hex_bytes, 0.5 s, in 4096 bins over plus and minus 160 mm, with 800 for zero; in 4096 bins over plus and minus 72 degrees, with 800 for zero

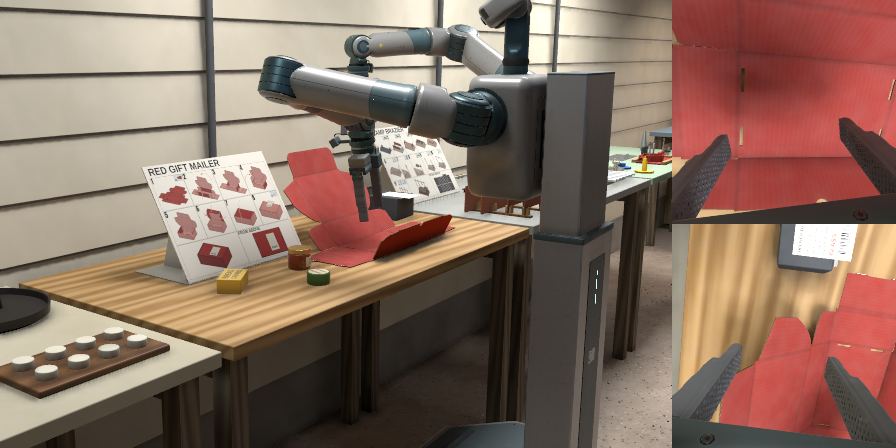R 68 241 2520, 0 100 0, 83 0 -56, 89. L 99 425 2211, 15 98 11, 35 -15 92, 116. Base. Camera 534, 0 21 98, 100 0 0

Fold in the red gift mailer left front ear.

8138038018008008004DC7E8A42B438C18508FE101800800800
